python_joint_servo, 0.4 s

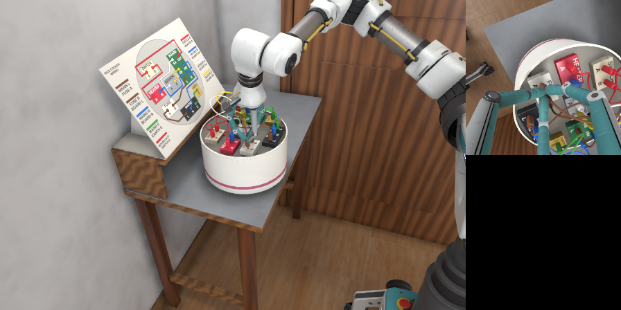R joints 132 29 -105 109 106 -91 130, 613 -95 948, 12 -18 -98, 56 -80 21, 2, tips 0 -3 200, 8 5 200, -8 5 200. Torso joints 196. Base. Camera 339 714 1553, 29 -73 -61, -94 -32 -7
arm.servo_j([2.309, 0.501, -1.827, 1.894, 1.847, -1.587, 2.273])
arm.gripper.move(0.002)
arm.move_thumb(0.000, -0.003, 0.200)
arm.move_index(0.008, 0.005, 0.200)
arm.move_middle(-0.008, 0.005, 0.200)
torso.move(0.196)
base.move(0.000, 0.000, 0.000)

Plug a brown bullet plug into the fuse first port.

arm.servo_j([2.293, 0.502, -1.837, 1.902, 1.833, -1.574, 2.280])
arm.gripper.move(0.000)
arm.move_thumb(0.000, 0.006, 0.196)
arm.move_index(-0.006, -0.003, 0.195)
arm.move_middle(0.005, -0.003, 0.195)
